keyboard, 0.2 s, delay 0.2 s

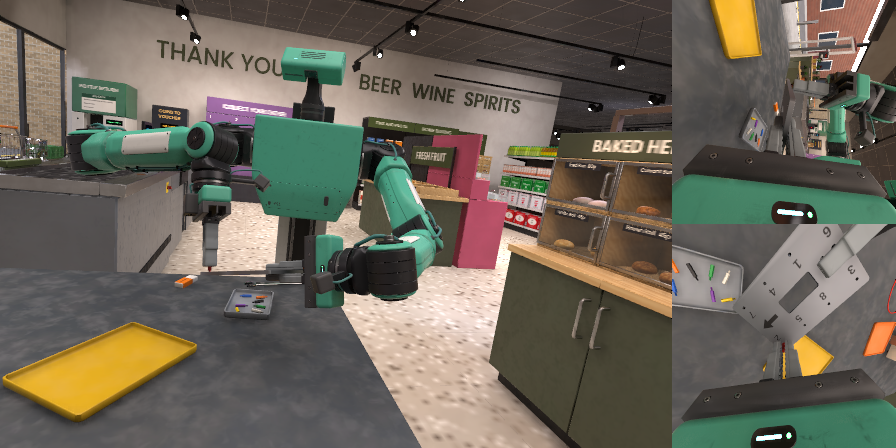R -198 209 656, 13 94 -32, 44 -34 -83, 5. L -81 211 632, -87 25 43, -12 -94 31, 6. Camera 343, 2 18 98, 99 -11 0

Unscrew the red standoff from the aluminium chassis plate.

R> d1 k3 q24 j9 x5 L> x6
